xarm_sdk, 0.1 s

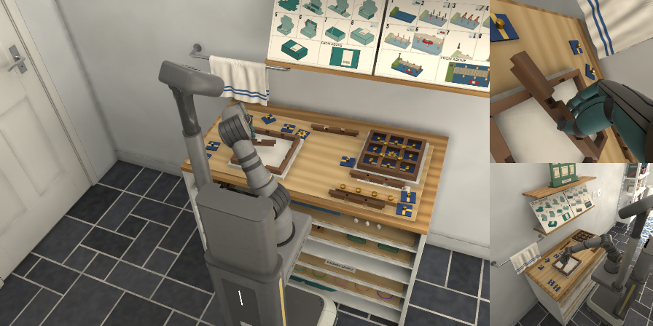R 433 261 101, -12 -22 -97, 95 27 -18, 13, tips 12 26 105, 17 51 106, 3 52 106. Base. Camera -837 -463 1341, 63 38 -68, 43 -90 -11
arm.set_servo_cartesian([433.1, 260.6, 101.2, -169.6, 10.0, 107.8])
arm.set_gripper_position(133)
arm.move_thumb(11.9, 26.2, 105.1)
arm.move_index(17.4, 50.8, 105.8)
arm.move_middle(3.5, 52.2, 105.7)
base.move(0.0, 0.0, 0.0)

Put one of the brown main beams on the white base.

arm.set_servo_cartesian([429.2, 231.1, 101.0, -167.0, 12.0, 96.8])
arm.set_gripper_position(0)
arm.move_thumb(12.6, 32.6, 103.7)
arm.move_index(17.1, 45.9, 104.4)
arm.move_middle(3.6, 51.6, 104.7)
